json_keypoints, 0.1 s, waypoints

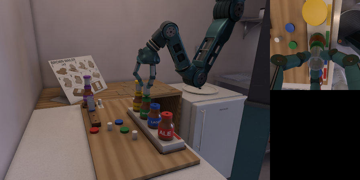R 285 353 1117, 5 4 -100, -86 -51 -6, 24, tips 0 -18 151, 18 10 151, -20 12 152. Base. Camera -162 963 1314, 62 -73 -28, -77 -64 0
{"arm": {"points": [279.1, 348.1, 1237.2, 304.1, 364.4, 1118.8, 266.1, 341.7, 1116.0], "thumb": [0.0, -17.7, 151.2], "index": [17.5, 10.1, 151.4], "middle": [-20.5, 11.8, 151.7]}, "base": [0.0, 0.0, 0.000]}

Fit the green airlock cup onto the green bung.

{"arm": {"points": [276.8, 347.9, 1230.9, 297.7, 361.1, 1112.5, 272.2, 345.8, 1110.0], "thumb": [0.0, 4.4, 139.2], "index": [-14.5, -4.9, 130.5], "middle": [12.5, -5.1, 128.8]}, "base": [0.0, 0.0, 0.001]}
